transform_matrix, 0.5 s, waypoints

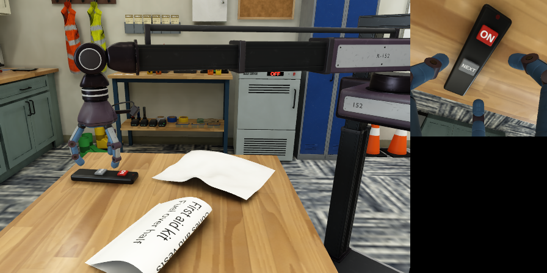R 849 -411 968, 0 0 -100, 78 63 0, 85, tips 0 -50 146, 44 25 147, -44 25 146. Camera 1148 289 1260, -65 -69 -31, -73 68 1
matrix: -0.627 0.779 0.000 0.849 0.779 0.627 0.000 -0.411 0.000 0.000 -1.000 0.968; gripper: 0.085; thumb: 0.000 -0.050 0.146; index: 0.044 0.025 0.147; middle: -0.044 0.025 0.146

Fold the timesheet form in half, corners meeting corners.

matrix: -0.633 0.774 0.000 0.848 0.774 0.633 0.000 -0.409 0.000 0.000 -1.000 0.916; thumb: 0.000 -0.051 0.147
